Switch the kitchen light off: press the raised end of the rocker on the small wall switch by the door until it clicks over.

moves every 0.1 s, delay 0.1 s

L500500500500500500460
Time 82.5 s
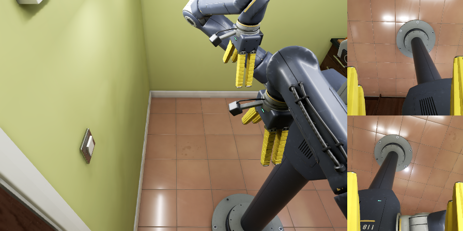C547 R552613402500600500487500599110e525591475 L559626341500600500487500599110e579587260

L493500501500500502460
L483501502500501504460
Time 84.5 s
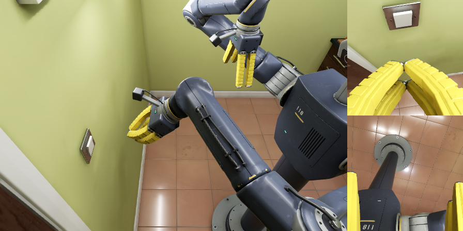C547 R552613402500600500487500599110e525591475 L466635354426567507508499600000e555608278

L466512504500503511500
L475511503500502509500
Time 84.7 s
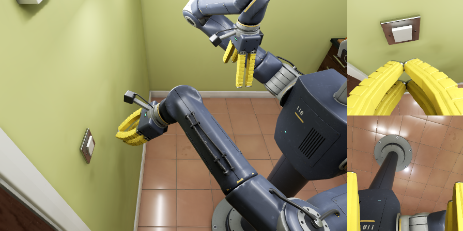C547 R552613402500600500487500599110e525591475 L460637355423563508510499600000e554611279

L485508502500501506500
hold
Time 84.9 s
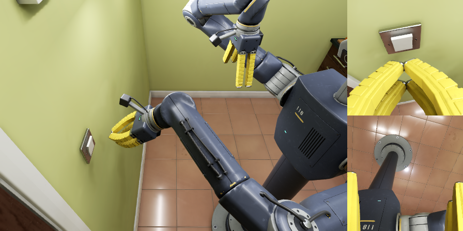C547 R552613402500600500487500599110e525591475 L455639355419559509511500599000e552615280

L499500500
L500500500
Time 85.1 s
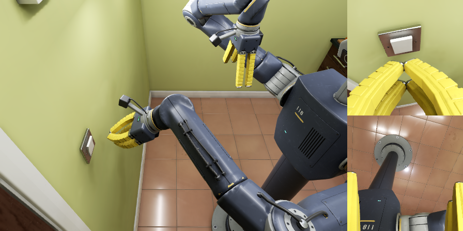C547 R552613402500600500487500599110e525591475 L454639355419557509511500599000e551616280

hold
L496505501
L491511502
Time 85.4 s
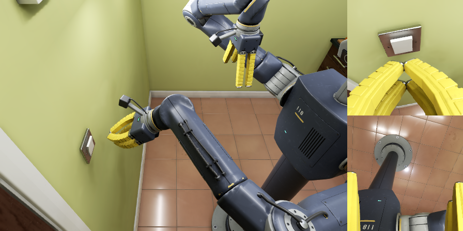C547 R552613402500600500487500599110e525591475 L454640356419557509511500599000e551617280

L485518503
L481522503
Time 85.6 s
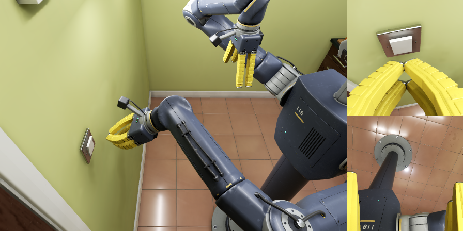C547 R552613402500600500487500599110e525591475 L451643356419557509511500599000e550620282

L479520503
L478517502
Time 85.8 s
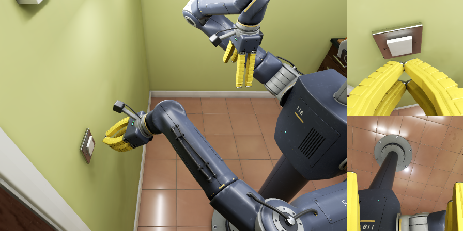C547 R552613402500600500487500599110e525591475 L448647357419557509511500599000e549621283

L481511501
L485506501
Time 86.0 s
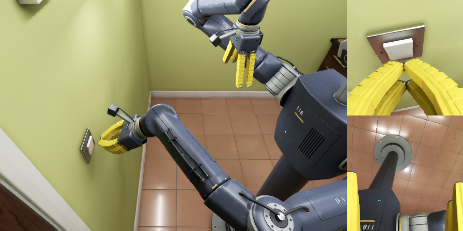C547 R552613402500600500487500599110e525591475 L442651357419558509511500599000e546626287

L488501500e497499508
L490500500e499495507
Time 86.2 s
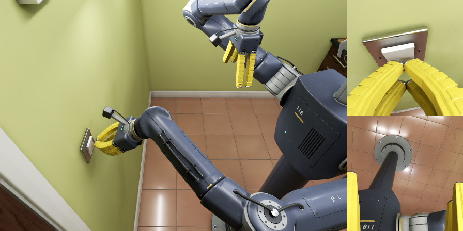C547 R552613402500600500487500599110e525591475 L439652357419558509511500599000e546626289

L492499500e499496506
L494499500
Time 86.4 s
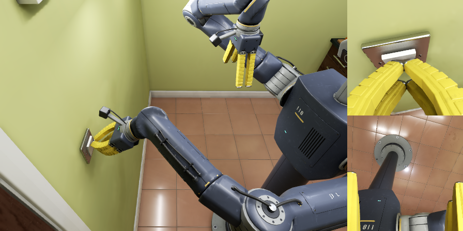C547 R552613402500600500487500599110e525591475 L437652357419558509511500599000e545625291

L494499500
hold
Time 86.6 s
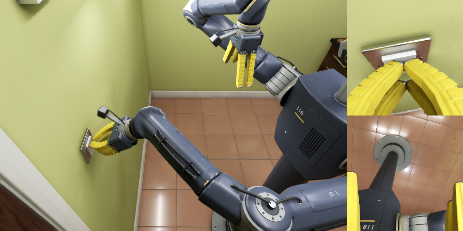C547 R552613402500600500487500599110e525591475 L436652357419557509511500599000e545625291

hold
hold
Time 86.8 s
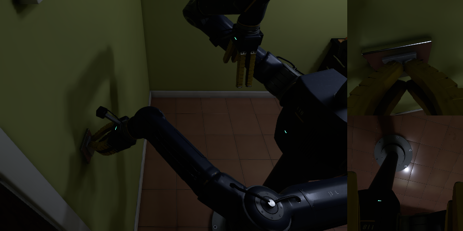C547 R552613402500600500487500599110e525591475 L436652357419557509511500599000e545625292

L508500500
L518499500500500500540
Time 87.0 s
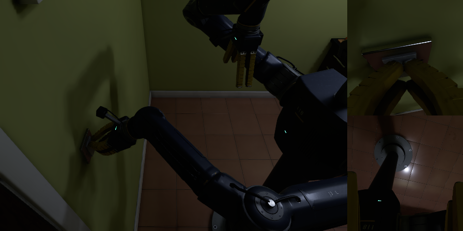C547 R552613402500600500487500599110e525591475 L436652357418557509511500599000e545624290

L528496499500500500540
L535491499500500500540
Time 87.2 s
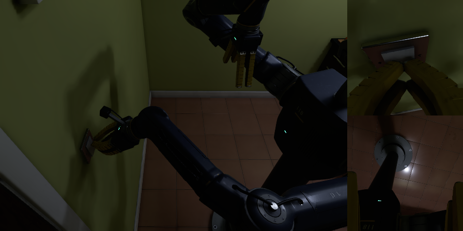C547 R552613402500600500487500599110e525591475 L441651357418557509511500599000e547622286

L539485498500500499540
L540481498500501499540
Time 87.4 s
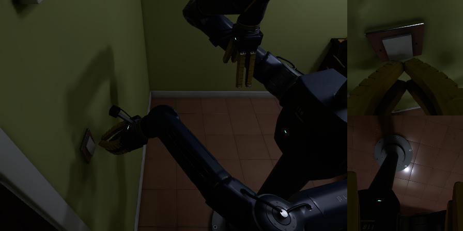C547 R552613402500600500487500599110e525591475 L447650357418557509511500599002e548621284

L535480497500501499540
L529481497500500499540e512484487
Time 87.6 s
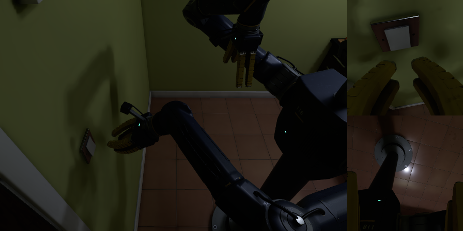C547 R552613402500600500487500599110e525591475 L458645356418557510512500599033e553614277

L521485498500500499540
L514489499500500500540
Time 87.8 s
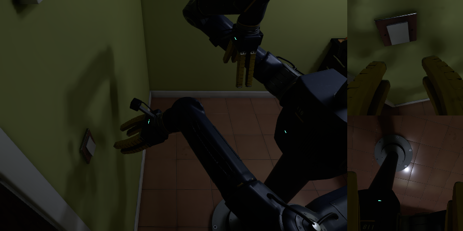C547 R552613402500600500487500599110e525591475 L462642356418557509511500599054e554612276

L507495499500500500540
L502499500500500499529
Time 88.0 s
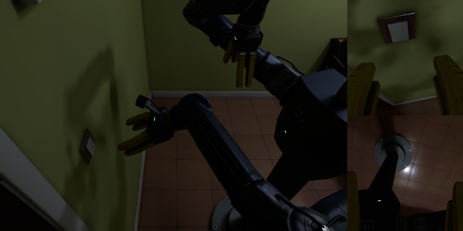C547 R552613402500600500487500599110e525591475 L465639355418557510511500599081e556610275

L500500500
L500500500500500500500
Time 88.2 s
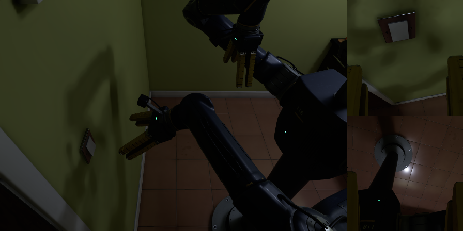C547 R552613402500600500487500599110e525591475 L466639355419557510511500599108e556610274

hold
hold
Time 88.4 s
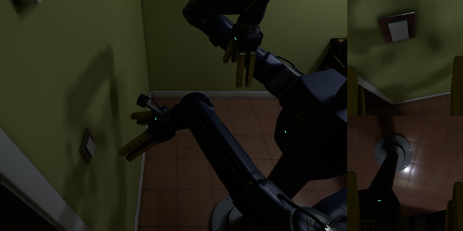C547 R552613402500600500487500599110e525591475 L466639355419557509511500599110e556610274

hold
hold
